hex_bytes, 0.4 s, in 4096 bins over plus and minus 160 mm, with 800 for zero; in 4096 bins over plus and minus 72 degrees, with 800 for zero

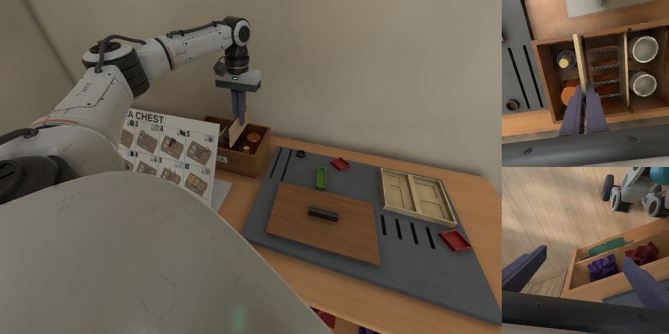R 367 229 -228, 0 100 0, -66 0 76, 128. L -38 365 607, 0 100 0, -94 0 33, 5. Base. Head 49 44. Camera 532, 0 69 72, 100 0 0

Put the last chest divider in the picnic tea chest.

8008008008008008000007FD83D82D800800800FFF800800800800800
